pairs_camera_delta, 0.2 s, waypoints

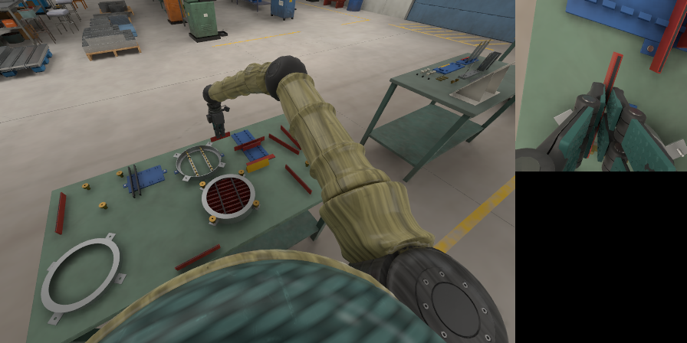R -211 -212 1069, 1 65 76, 49 66 -57, 5. Base. Camera 775, 0 -65 -76

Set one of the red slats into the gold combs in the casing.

position x=-89 y=+21 z=-18 rotation rx=-0.2 ry=-0.5 rz=+0.5 grip=-5 | base forward=+0 left=+0 turn_left=+0.0
